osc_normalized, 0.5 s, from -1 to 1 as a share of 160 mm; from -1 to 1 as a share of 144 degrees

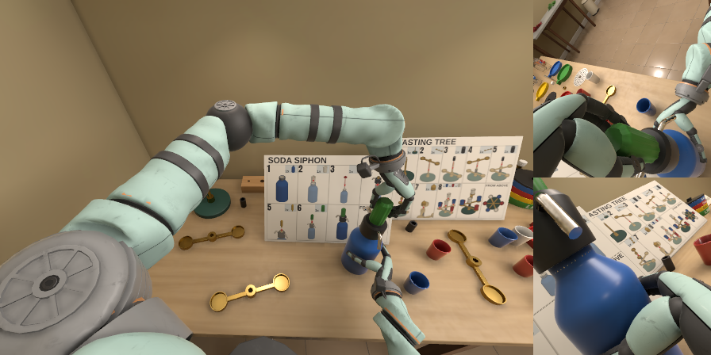R 499 14 90, 44 87 -23, 89 -45 -1, 76, tips 14 -4 104, 19 84 104, 5 84 106. L 502 13 262, -5 18 -98, -16 97 19, 25, tips 12 -21 104, 19 -60 105, 3 -57 105. Base. Head 34 38. Camera 96 49 646, 61 44 -66, 56 -83 -4

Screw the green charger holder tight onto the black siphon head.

[0.000, 0.000, 0.000, 0.000, 0.000, 0.000, -0.52, 0.000, 0.000, 0.000, 0.000, 0.000, 0.000, 0.000, 0.000, 0.000, -0.009, -0.016, -0.002, 0.001, -0.003, -0.414, 0.79, 0.000, 0.000, 0.000, 0.000, 0.000, 0.000, 0.000, 0.000, 0.000, 0.000, 0.000, 0.000, 0.000, 0.000]
